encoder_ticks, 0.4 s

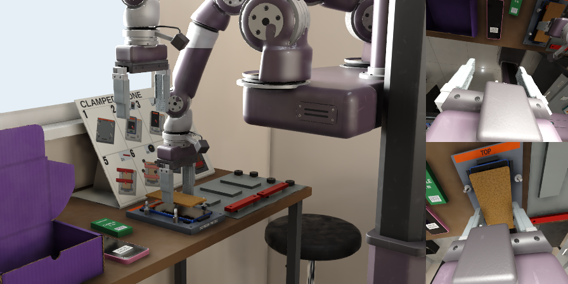R joints -36 63 23 73 0 21 33, 411 65 60, 0 0 -100, 5 -100 0, 65. L joints 18 3 26 126 0 26 -18, 310 270 303, 0 0 -100, 0 -100 0, 94. Torso joints 854. Base. Camera -544 1087 497, 62 -75 -22, -77 -64 0
1641,2763,2307,2881,2047,2289,2424,65,2250,2076,2343,3480,2046,2341,1847,94,854,0,0,2048

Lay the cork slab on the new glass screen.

1639,2796,2305,2855,2051,2282,2422,59,2251,2076,2343,3480,2047,2341,1845,94,854,0,0,2048
